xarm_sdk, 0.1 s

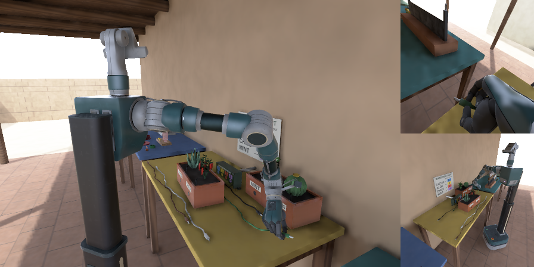R 174 -620 49, -10 -38 -92, -97 26 0, 1, tips 17 35 105, 19 57 108, 6 45 62, -10 43 56, -22 42 51. Base. Camera -608 -580 626, 91 35 -23, 36 -93 -1
arm.set_servo_cartesian([173.9, -619.9, 48.8, -179.7, -23.0, -105.2])
arm.set_gripper_position(12)
arm.move_thumb(16.8, 34.7, 105.4)
arm.move_index(18.9, 56.9, 107.8)
arm.move_middle(6.2, 45.3, 62.2)
arm.move_ring(-10.0, 43.4, 55.6)
arm.move_little(-22.0, 41.9, 50.7)
base.move(0.0, 0.0, 0.0)

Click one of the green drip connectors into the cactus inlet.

arm.set_servo_cartesian([173.1, -618.1, 50.5, -181.7, -22.8, -95.4])
arm.set_gripper_position(1)
arm.move_thumb(19.3, 48.9, 97.1)
arm.move_index(21.9, 40.9, 96.9)
arm.move_middle(6.2, 44.4, 62.8)
arm.move_ring(-10.1, 43.7, 55.3)
arm.move_little(-21.5, 41.5, 51.0)
